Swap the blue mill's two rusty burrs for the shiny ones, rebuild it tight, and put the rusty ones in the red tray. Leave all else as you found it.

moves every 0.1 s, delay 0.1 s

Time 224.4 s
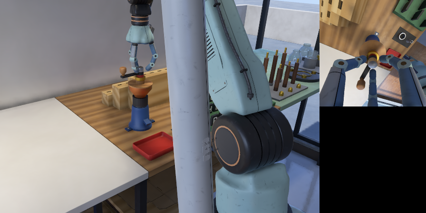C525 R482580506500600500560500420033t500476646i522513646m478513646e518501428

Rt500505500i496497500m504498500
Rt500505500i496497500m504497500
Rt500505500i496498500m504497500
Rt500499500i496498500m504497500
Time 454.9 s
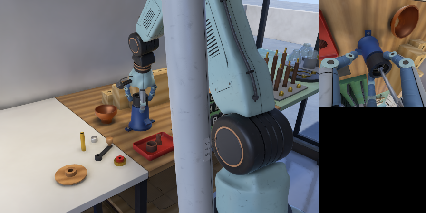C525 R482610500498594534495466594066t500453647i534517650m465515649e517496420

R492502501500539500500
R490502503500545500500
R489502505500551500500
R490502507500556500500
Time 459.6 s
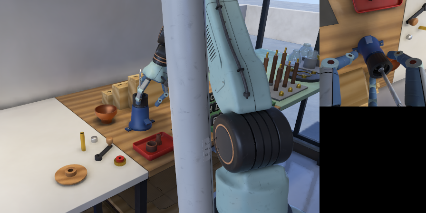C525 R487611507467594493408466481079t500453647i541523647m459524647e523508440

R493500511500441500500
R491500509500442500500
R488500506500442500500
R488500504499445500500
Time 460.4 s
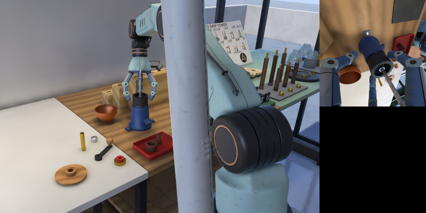C525 R481611511504594466512466407079t500453647i541523647m459524647e511533454

R500500500500499500500
hold
hold
Ri485491500m516491499
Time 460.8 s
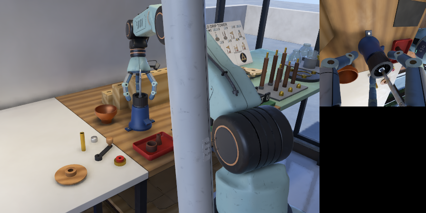C525 R481611511505594466515466407079t500453647i541523647m459524647e510533454

Ri485492501m516491500
Ri485492500m515491500
Ri484492499m516492499
Ri482492498m518492498
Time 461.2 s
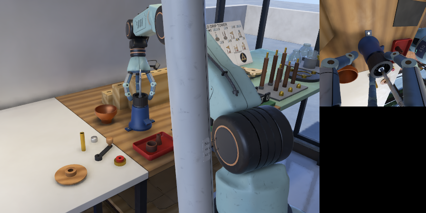C525 R481611511505594466514466407068t500453647i535519649m466518649e510533454

Ri482493497m518493497
Ri482494497
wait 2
R503502501501513500500m517494496
R506502501501528500500
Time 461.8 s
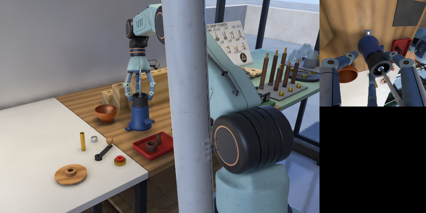C525 R481611511504594466512465407067t500453647i535517650m466517650e511532454

R509503500501542500500
R511503498501552500500
R512503495500558500500i482496497
R510503492500559501500
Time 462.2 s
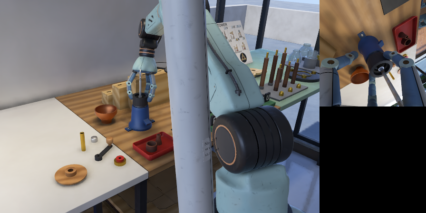C525 R484610510483594471453466418066t500453647i535517650m467517650e519520449

R508503490501560500500
R506503488501559500500
R503503487500560500500
R500503487500559499500
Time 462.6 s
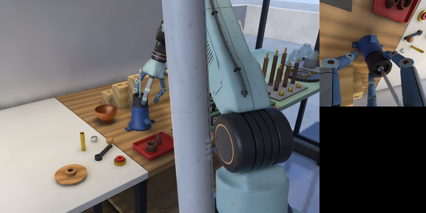C525 R487610507466594494408465483066t500453647i535517650m466515650e524504436

R498503487500555499500
R496503489500550500500
R495504491500544500500
R495504492500538499500
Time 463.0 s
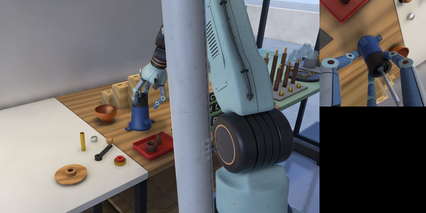C525 R486610503471594519422465552066t500453647i535516650m466515650e523497424

R494503494500532499500
R494503496500529499500
R495503496499527500500
R495503497499526500500
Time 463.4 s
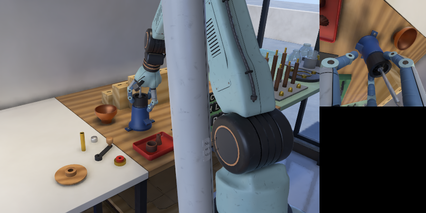C525 R484610501483594530454465582066t500453647i534517650m465515650e521495420

R495503498500526499500
R494503498500528499500
R493503499500530500500
R492503500500533500500
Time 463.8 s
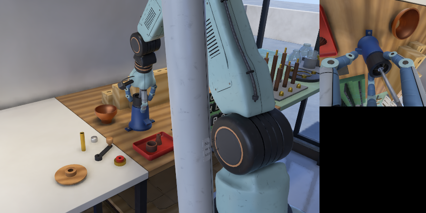C525 R482611500496594534489466593066t500453647i534517650m465515650e517496420

R491503501500539499500
R490503503500545499500
R489502505500552500500
R489502508500556500500
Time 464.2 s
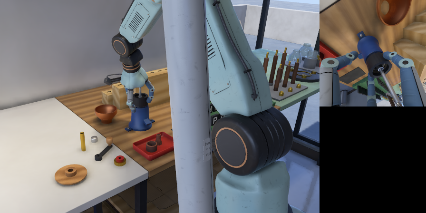C525 R479611501516594530544466583066t500453647i534517650m465515650e510503425

R491502510500558500500
R493502511500558500500
R495502513500560500500
R498502514500560500500
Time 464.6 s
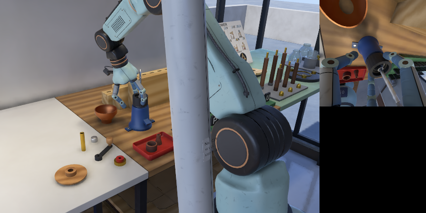C525 R476611504533594508592466522066t500453647i533517650m464515650e502517438

R501502513501559500500
R503502512500556500500
R504502510500548500500
R504502506500535500500
